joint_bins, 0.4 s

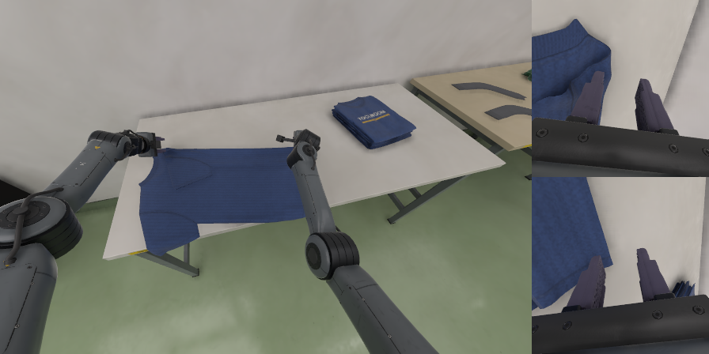R joints 56 -18 11 44 28 -49 60, 828 -138 860, 71 1 -71, 71 1 71, 40. L joints 86 33 -110 30 -29 12 13, 817 476 860, 71 1 -70, 70 1 71, 40. Torso joints 305. Base. Head 0 54. Camera 233 0 1428, 58 0 -81, 0 -100 0

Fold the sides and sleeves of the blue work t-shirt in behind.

128 128 127 131 130 125 127 109 130 131 133 132 124 125 124 109 159 128 128 128 128 128
